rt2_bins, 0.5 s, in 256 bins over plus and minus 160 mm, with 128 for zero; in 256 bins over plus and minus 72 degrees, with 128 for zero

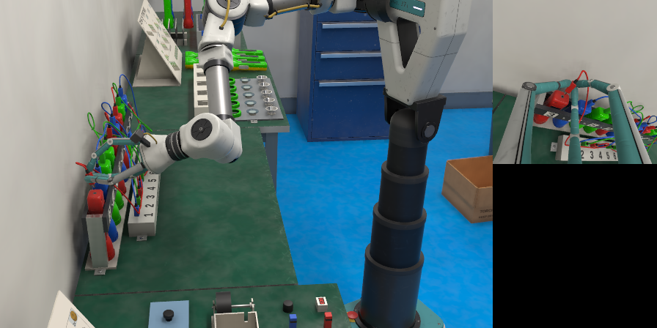R 790 -120 221, 73 -56 -39, -56 -82 13, 7, tips 0 -15 199, 8 3 198, -6 3 198. Base. Camera 1041 1111 863, -41 -79 -45, -89 46 0

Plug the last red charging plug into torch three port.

0 128 125 115 129 127 128 222 128 128 128 128 128 128 128 128 128 128 128 128
